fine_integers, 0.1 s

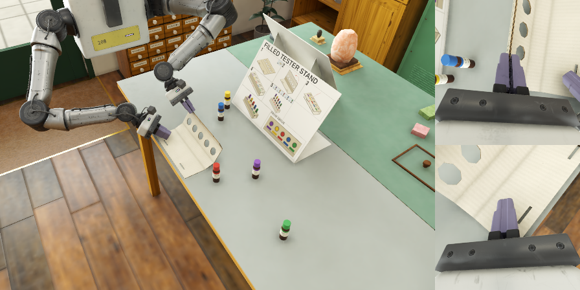R 567 1 25, 63 63 -46, 71 -71 0, 0. L 570 110 108, 71 27 -65, 1 -93 -37, 2. Base. Camera 1515 -335 986, -60 36 -72, 50 86 1
56726,71,2481,-22106,-9171,-13436,0,56994,11012,10813,-25672,1848,-10774,230,0,0,0

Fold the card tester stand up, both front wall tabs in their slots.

56435,-61,1112,-22380,-9197,-13140,0,56811,10913,11027,-26014,1546,-10850,4235,-1,-15,-5
